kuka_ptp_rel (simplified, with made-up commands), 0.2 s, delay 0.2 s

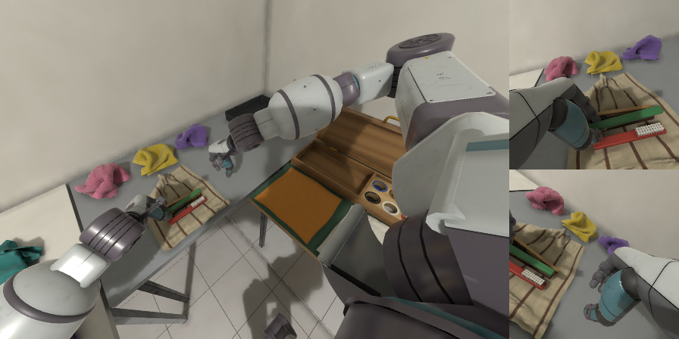R joints 125 73 -120 133 39 -59 77, 589 -285 907, 0 0 -100, 100 1 0, 35, tips 22 30 153, 30 86 155, 6 86 154. L joints 73 38 -71 124 22 -78 91, 618 -32 851, 4 -35 -94, -100 -9 -1, 11, tips 22 -41 154, 30 -72 155, 5 -73 155. Torso joints 452. Base. Head -45 48. Camera 186 -56 1407, 47 -47 -74, -71 -71 0

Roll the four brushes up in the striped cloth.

R: GRIP(35.1)
L: PTP_REL {A1 0.43, A2 -0.42, A3 -0.42, A4 -0.31, A5 0.39, A6 -0.95, A7 -0.80}
L: GRIP(0.0)
